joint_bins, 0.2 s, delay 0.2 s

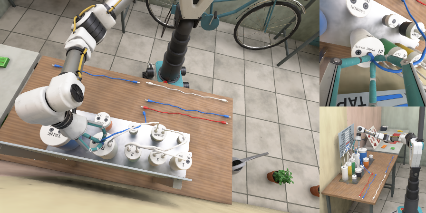R joints 63 51 -33 67 76 -100 -55, 667 -488 217, 17 31 -93, 45 82 36, 9, tips 0 -13 199, 10 5 200, -8 4 199. Torso joints 367. Base. Camera 808 -358 909, -36 17 -92, 13 98 13

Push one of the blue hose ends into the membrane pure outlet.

126 128 128 126 128 130 126 0 128 128 128 128 128 128 128 128 128 128 128 128 128
